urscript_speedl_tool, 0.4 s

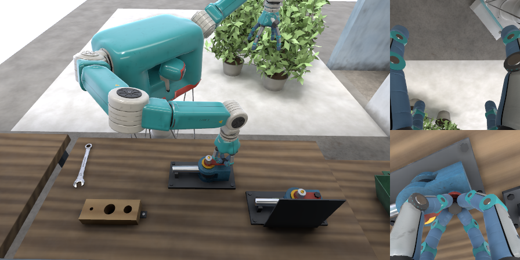R 114 620 475, 0 100 0, 38 1 -93, 13, tips 0 -13 122, 13 0 122, 0 13 122, -14 0 122. L 301 378 921, 0 100 0, -72 0 -70, 126, tips 0 73 123, 73 0 123, 0 -73 123, -73 0 123. Base. Camera 727, 1 70 71, 100 -1 0

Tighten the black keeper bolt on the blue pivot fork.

speedl(in_tool([0.001, 0.000, 0.001, 0.00, 0.01, 2.03]), a=5) # right
rq_move(254) # right
set_thumb([0.000, 0.000, 0.000]) # right
set_index([0.000, 0.000, 0.000]) # right
set_middle([0.000, 0.000, 0.000]) # right
set_ring([0.000, 0.000, 0.000]) # right
speedl(in_tool([0.000, 0.000, 0.000, 0.00, 0.00, 0.00]), a=5) # left
rq_move(0) # left
set_thumb([0.000, 0.000, 0.000]) # left
set_index([0.000, 0.000, 0.000]) # left
set_middle([0.000, 0.000, 0.000]) # left
set_ring([0.000, 0.000, 0.000]) # left
set_base([0.000, 0.000, 0.000])
